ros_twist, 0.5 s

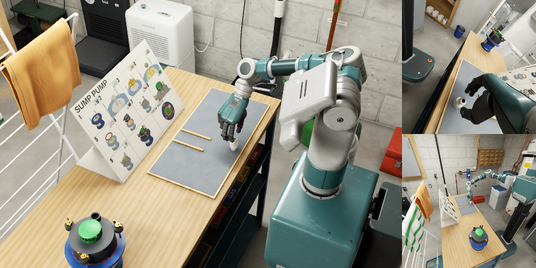R 410 -445 82, 0 -1 -100, 18 98 -1, 34, tips 15 23 124, 23 71 125, 6 71 125, -10 40 66, -22 39 60. Base. Camera -15 620 1194, 33 -64 -70, -89 -45 -1

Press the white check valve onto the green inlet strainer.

twist: {linear: {x: -0.002, y: 0.003, z: -0.040}, angular: {x: 0.00, y: 0.00, z: 0.00}}
gripper: {position: 0.034}
thumb: {thumb_x: 0.000, thumb_y: 0.000, thumb_z: 0.000}
index: {index_x: 0.000, index_y: 0.000, index_z: 0.000}
middle: {middle_x: 0.000, middle_y: 0.000, middle_z: 0.000}
ring: {ring_x: 0.000, ring_y: 0.000, ring_z: 0.000}
little: {little_x: 0.000, little_y: 0.000, little_z: 0.000}
cmd_vel: {linear: {x: 0.000, y: 0.000}, angular: {z: 0.000}}
